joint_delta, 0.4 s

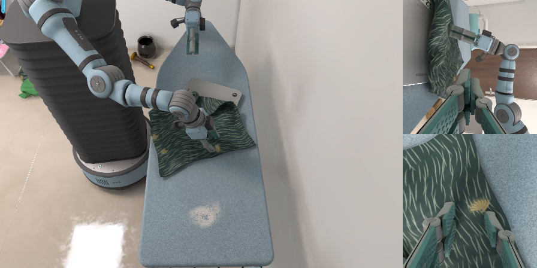R joints 38 43 51 43 -76 -12, 493 -527 906, 39 1 -92, -23 -97 -11, 39. L joints 63 -21 10 71 -74 -15, 472 -200 1031, -14 -97 -22, -7 -21 98, 0. Torso joints 400. Camera 379 -1061 1735, 8 56 -82, 99 -14 1

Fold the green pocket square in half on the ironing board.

R497501501502502500500 L500500499500500500500
